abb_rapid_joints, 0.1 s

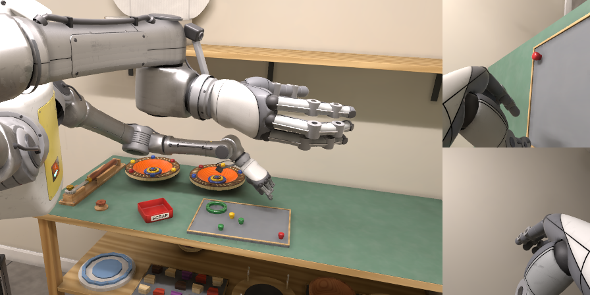R joints 14 118 11 128 -138 80 5, 552 -478 636, 100 -1 0, -1 -99 -13, 104, tips 9 -10 133, 25 112 135, 7 113 135, -11 113 131. L joints 41 38 -37 78 59 -44 -52, 805 255 96, 51 15 -85, -33 94 -4, 20, tips 15 -26 134, 16 -76 136, 7 -47 80, -11 -43 71. Torso joints 848. Base. Camera 285 -930 749, 26 90 -34, 96 -26 4
T_ROB_R: MoveAbsJ [13.9,118.4,10.8,128.4,-138.1,79.8,4.7], vmax, fine, tool0;
T_ROB_R: g_MoveTo 103.7;
T_ROB_R: Set_thumb [8.8,-9.9,133.1];
T_ROB_R: Set_index [24.9,112.2,134.9];
T_ROB_R: Set_middle [6.5,112.7,135.3];
T_ROB_R: Set_ring [-11.4,113.1,131.3];
T_ROB_L: MoveAbsJ [41.2,38.0,-37.1,77.9,59.2,-44.1,-51.9], vmax, fine, tool0;
T_ROB_L: g_MoveTo 19.6;
T_ROB_L: Set_thumb [14.5,-25.8,134.0];
T_ROB_L: Set_index [16.3,-76.2,135.9];
T_ROB_L: Set_middle [6.6,-47.1,80.0];
T_ROB_L: Set_ring [-10.7,-43.4,70.8];
Set_torso [847.9];
Set_base [0.0,0.0,0.0];

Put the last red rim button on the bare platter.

T_ROB_R: MoveAbsJ [14.0,118.4,10.6,128.4,-138.1,79.8,4.6], vmax, fine, tool0;
T_ROB_L: MoveAbsJ [43.8,34.8,-39.4,77.3,61.5,-45.3,-55.1], vmax, fine, tool0;
T_ROB_L: g_MoveTo 19.7;
T_ROB_L: Set_thumb [14.4,-25.8,134.6];
T_ROB_L: Set_index [16.1,-75.8,135.8];
T_ROB_L: Set_middle [6.9,-47.4,79.7];
T_ROB_L: Set_ring [-10.7,-43.5,70.1];
